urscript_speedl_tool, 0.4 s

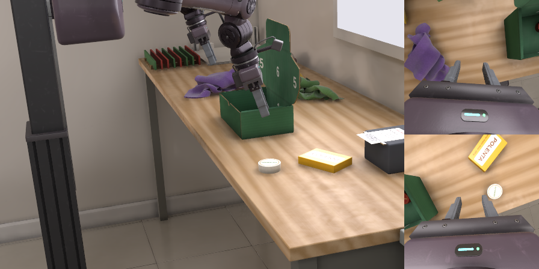R 125 453 1539, 29 96 -3, -7 -1 -100, 46. L 4 432 2100, 32 94 -6, -6 -5 -100, 50. Base. Camera 585, -2 31 95, 100 7 0

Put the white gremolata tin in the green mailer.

speedl(in_tool([-0.030, 0.179, 0.139, 0.09, 0.07, -0.14]), a=5) # right
rq_move(60) # right
speedl(in_tool([-0.001, 0.002, -0.002, 0.00, 0.00, 0.00]), a=5) # left
rq_move(139) # left
set_base([0.000, 0.000, 0.000])
